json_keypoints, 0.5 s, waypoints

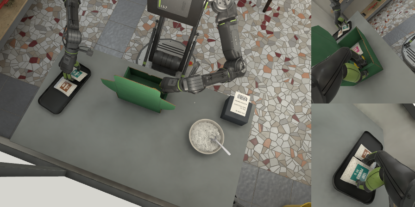R 535 -386 23, 0 1 -100, 98 -19 0, 37, tips 14 18 124, 24 72 124, 6 68 123, -10 40 63, -21 39 57. L 461 110 78, 0 -1 -100, 1 100 -1, 4, tips 15 -36 124, 24 -55 126, 6 -56 125, -10 -43 56, -22 -42 51. Base. Camera 893 154 1134, -30 -7 -95, -34 94 4
{"right": {"points": [534.3, -387.1, 143.0, 507.0, -381.0, 22.9, 562.8, -391.6, 23.1], "thumb": [14.3, 18.3, 123.7], "index": [23.9, 72.1, 124.3], "middle": [6.0, 68.2, 123.0], "ring": [-9.6, 39.8, 63.2], "little": [-20.9, 39.2, 56.8]}, "left": {"points": [460.9, 111.2, 197.9, 461.3, 122.4, 77.8, 461.1, 98.2, 78.0], "thumb": [15.3, -36.4, 124.3], "index": [23.8, -55.4, 125.7], "middle": [6.0, -55.8, 125.2], "ring": [-9.9, -43.2, 56.1], "little": [-22.1, -41.9, 51.0]}, "base": [0.0, 0.0, 0.000]}

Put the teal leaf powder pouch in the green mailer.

{"right": {"points": [533.5, -387.0, 145.9, 524.2, -385.3, 25.8, 543.8, -389.1, 25.9], "thumb": [17.1, 41.7, 118.5], "index": [22.0, 55.6, 121.4], "middle": [6.0, 58.0, 121.2], "ring": [-9.6, 40.5, 58.0], "little": [-20.9, 40.0, 53.2]}, "left": {"points": [461.1, 111.0, 197.9, 461.6, 120.2, 77.8, 461.4, 100.2, 77.9], "thumb": [18.3, -59.9, 114.7], "index": [21.1, -42.7, 120.6], "middle": [5.2, -45.8, 119.2], "ring": [-10.0, -43.0, 56.0], "little": [-21.6, -41.5, 50.9]}, "base": [0.0, 0.1, 0.000]}
